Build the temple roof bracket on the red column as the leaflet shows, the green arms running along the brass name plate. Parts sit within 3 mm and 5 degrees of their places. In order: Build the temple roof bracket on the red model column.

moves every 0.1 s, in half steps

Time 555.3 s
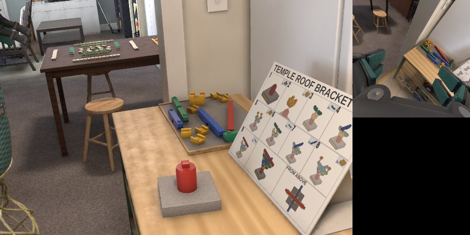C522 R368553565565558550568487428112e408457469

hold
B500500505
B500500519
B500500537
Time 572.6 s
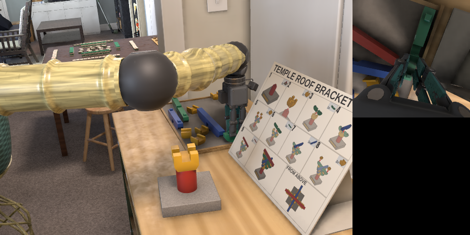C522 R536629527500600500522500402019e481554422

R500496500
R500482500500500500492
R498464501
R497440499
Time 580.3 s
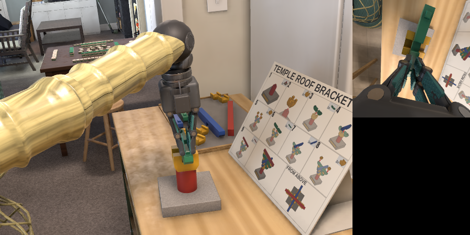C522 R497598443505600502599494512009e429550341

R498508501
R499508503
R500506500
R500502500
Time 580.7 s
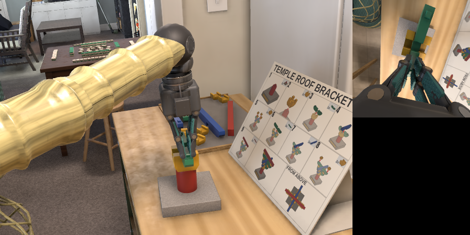C522 R497600443505600502599494512009e429551341

hold
hold
R499500503500500500510
R498500501500500500509
R498498501
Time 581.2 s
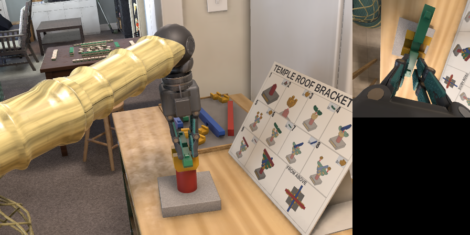C522 R497600443506600502599494512019e429551341

hold
R499490503
R500474500
R501464512
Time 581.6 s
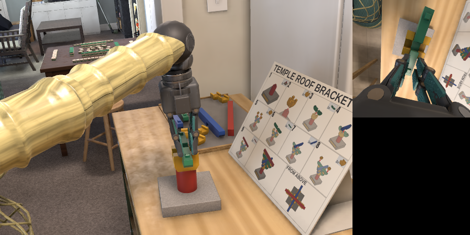C522 R497597443506600502599494512018e429550341

R498464533
R496472561500500500503e541490532
R495482588501500502500e557484548
R495494605504498502504e566480561
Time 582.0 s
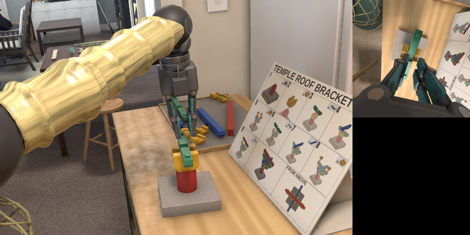C522 R496591455505600503599495512021e437547348

R494500615507496503500e567484566
R492506619509496503500e565492567
R492510619512496504500
R495514620514494503500
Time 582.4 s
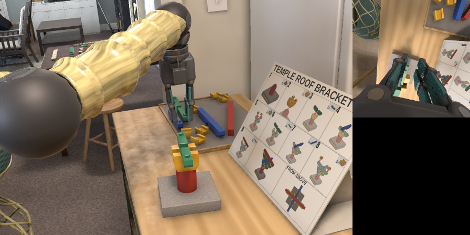C522 R495592480502600509599496514025e452544363

R495518620514494503500
R492520619513494505500e555508577
R494522618513494505500e552516576
R494526618515496504500e547518577
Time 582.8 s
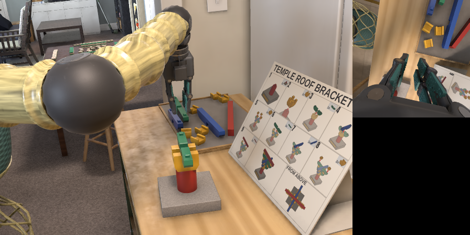C522 R494597506498598517598498519025e464545380

R492530617514496503500e544518579
R492532617512494504500e542524580
R494534615512494504500
R495542613511496502500
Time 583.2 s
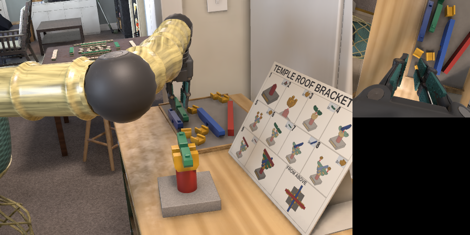C522 R493603532494597525597500523025e474549399

R494548608508498502500
R494552598
R496558580e520536569
R497556553e513538547
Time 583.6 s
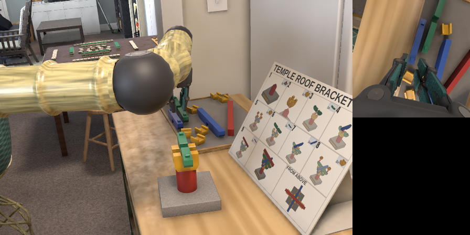C522 R491615553493596528597500524025e480555417

R500548524e506528523
R500532507e502512506
R498516501
hold
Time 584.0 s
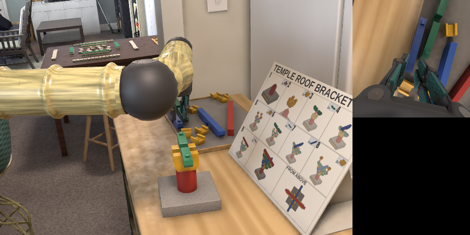C522 R491622556493596529597500523025e480558421

R500500500
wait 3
R500500500
R502500499
hold
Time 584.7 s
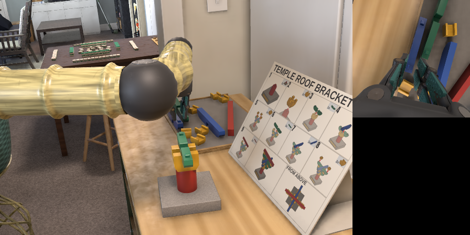C522 R491622556493596529597500523025e480558420

hold
hold
R498518501
R498538501501500502500
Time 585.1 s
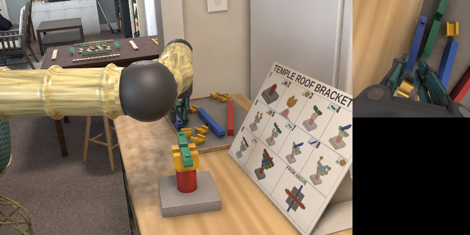C522 R491625556493595529597500523025e480559421

R498544501
R499538498
R500520500
R500506500500500500487
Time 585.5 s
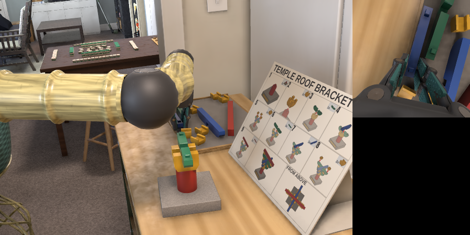C522 R492631556492595529597500524025e480563421

hold
hold
hold
R498498501
R500482500500500500492
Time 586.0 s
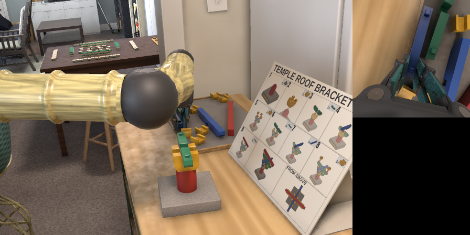C522 R492631556492595529597501524019e480563421

R499462496
R498438479
R495424460500502500500e490466456
R494422431500516500500e480464429
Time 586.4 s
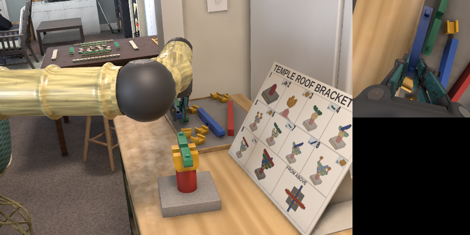C522 R491619551493595530597500523019e479556415

R492426411500534500500e471462408
R492434404500550500500e464458401
R490448403498560501500e461468408
R491456405498564501500
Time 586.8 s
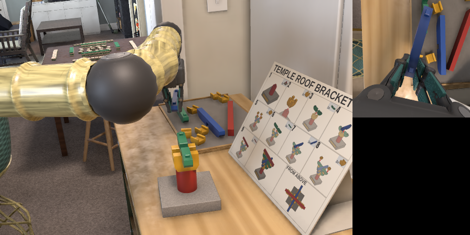C522 R489607534502595531600500494019e472549395

R491460405498564501500
R491464402498566501500
R491464402498566501500
R491468402498566501500e452486429
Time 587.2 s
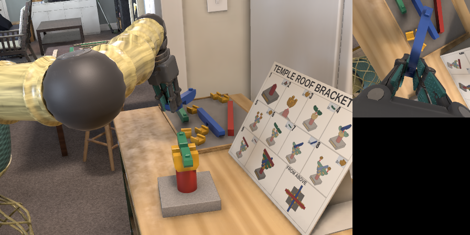C522 R488598513516595526585500448019e461542376

R490472400498566501500e451496432
R492476399498566501500
R491476397498566501500
R490478393497564499500
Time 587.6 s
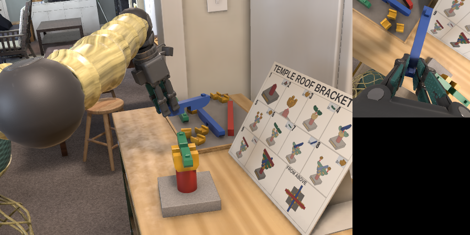C522 R485591488527595515545501411019e450541361

R489482389497560499500
R489486384498544501500e427518429
R487492385498526501500e417526424
R490506400498512501500e419528432
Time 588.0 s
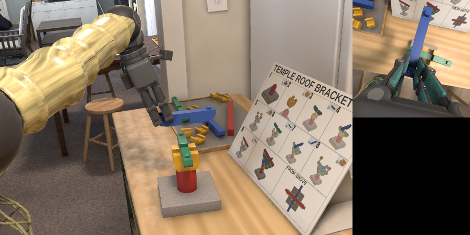C522 R483588463530595505514501401019e433544345

R491516424e433528449
R497528456
R498532482
R499522496
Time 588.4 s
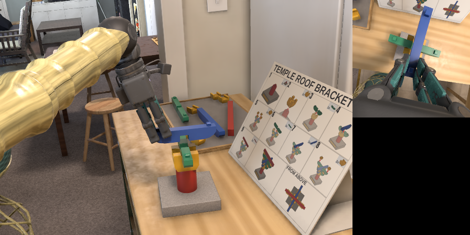C522 R481594452529596504512500401019e423549337

hold
hold
hold
hold
hold
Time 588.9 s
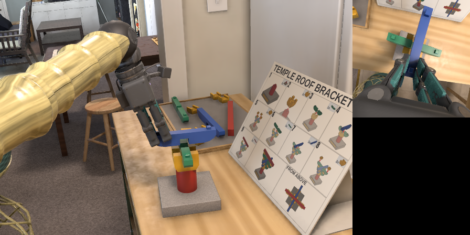C522 R481595452529596504512500401019e423549337

R499500503
hold
hold
R499498503
hold
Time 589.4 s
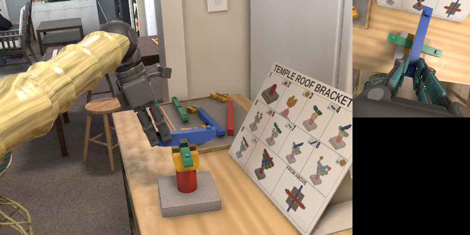C522 R481595452529596504512500401019e423549337

hold
R498502501501502497500
R497504502501504497500
R497508502
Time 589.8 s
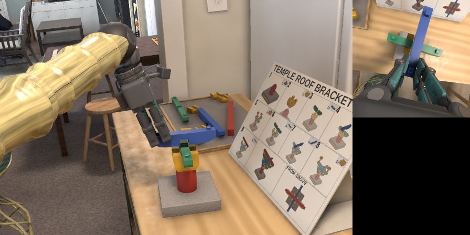C522 R481595452531595503511500401019e423549337

R498508504
R499508503
R500508500
R500510500
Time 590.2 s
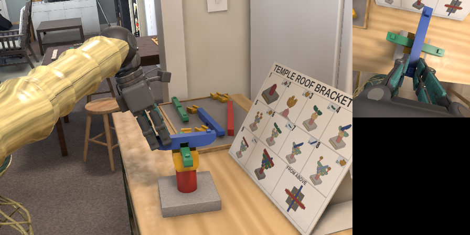C522 R481598452530595503511500401019e424550337

R498510501
R498510501
R498510501
R498510501
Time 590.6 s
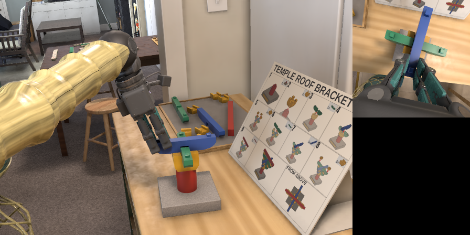C522 R481600452530595503511500401019e423550337

R498508501
R501508502
R501510502
R498510501
